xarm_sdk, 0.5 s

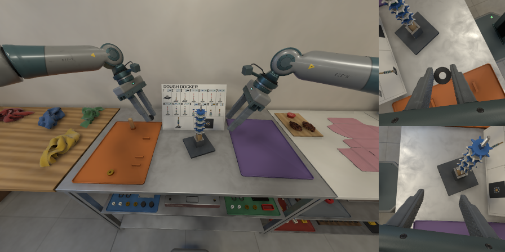R 571 -159 258, 6 42 -91, 99 -12 0, 74. L 613 191 249, -11 -40 -91, -97 25 1, 35. Base. Head 1 40. Camera 141 2 589, 77 2 -64, 2 -100 0
right.set_servo_cartesian([571.3, -158.9, 257.7, 179.8, -25.0, 83.0])
right.set_gripper_position(492)
left.set_servo_cartesian([613.5, 191.4, 249.2, 179.6, -24.6, -104.6])
left.set_gripper_position(233)
base.move(0.0, 0.0, 0.0)
head.move(1.4, 39.6)

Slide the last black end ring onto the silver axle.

right.set_servo_cartesian([570.8, -159.4, 257.5, 179.7, -25.0, 83.0])
left.set_servo_cartesian([642.0, 39.9, 302.0, 179.9, -24.9, -104.7])
left.set_gripper_position(200)
head.move(1.6, 39.7)
